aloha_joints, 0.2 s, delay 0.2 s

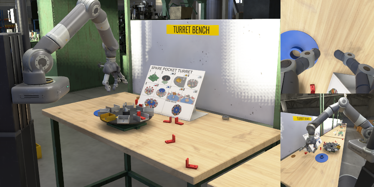R joints -40 45 32 94 -40 53 7, 317 549 993, -4 8 -100, 49 87 5, 31, tips 0 -28 176, 30 125 157, 0 26 178, -30 122 159. Torso joints 860. Base. Camera 675 -1547 1450, -8 97 -23, 100 8 -3
[-0.698, 0.790, 0.564, 1.633, -0.698, 0.933, 0.119, 0.20, 0.000, -0.028, 0.176, 0.030, 0.125, 0.157, 0.000, 0.026, 0.178, -0.030, 0.122, 0.159, 0.860, 0.000, 0.000, 0.000]

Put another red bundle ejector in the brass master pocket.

[-0.783, 0.979, 0.452, 1.270, -0.788, 1.120, 0.000, 0.20, 0.000, -0.028, 0.175, 0.030, 0.125, 0.157, 0.000, 0.026, 0.178, -0.030, 0.125, 0.156, 0.860, 0.000, 0.000, 0.000]
